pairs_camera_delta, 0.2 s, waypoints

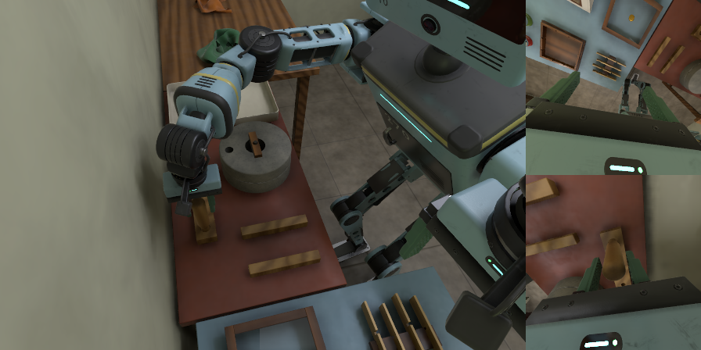R -144 77 751, 0 62 79, -98 17 -14, 43. L 184 121 316, 1 61 79, -42 -72 56, 110. Base. Camera 751, -1 -61 -79

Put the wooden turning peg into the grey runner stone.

R: position x=+0 y=+0 z=+0 grip=-33 | L: position x=+0 y=+0 z=+0 | base forward=+0 left=+0 turn_left=+0.0
